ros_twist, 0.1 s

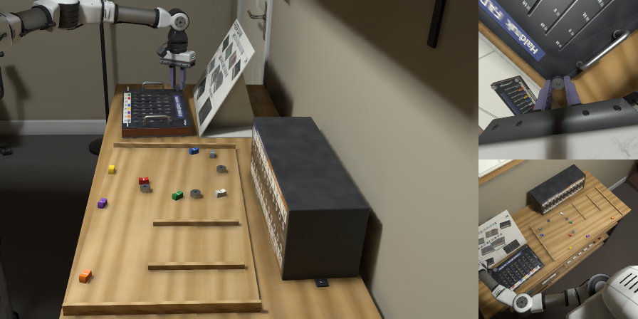R 693 492 853, 0 0 -100, -94 33 0, 24. Base. Camera 874 -1287 1462, 2 89 -45, 100 0 5

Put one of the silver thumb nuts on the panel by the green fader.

twist: {linear: {x: -0.002, y: -0.008, z: 0.000}, angular: {x: -0.05, y: 0.04, z: -1.46}}
gripper: {position: 0.039}
cmd_vel: {linear: {x: 0.000, y: 0.000}, angular: {z: 0.00}}
